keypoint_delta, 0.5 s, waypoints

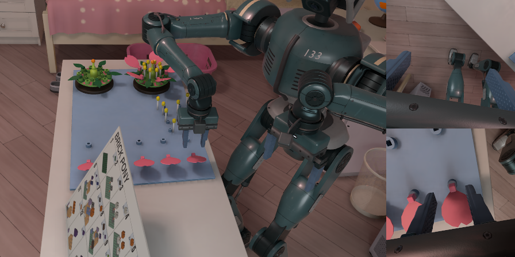R 81 780 938, 0 100 7, 99 -1 16, 43. L 271 600 656, 0 100 0, -64 0 77, 110. Base. Camera 858, 6 61 79, 99 -10 0

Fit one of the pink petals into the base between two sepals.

R501500499507500500493501501 L500500500 B500500500
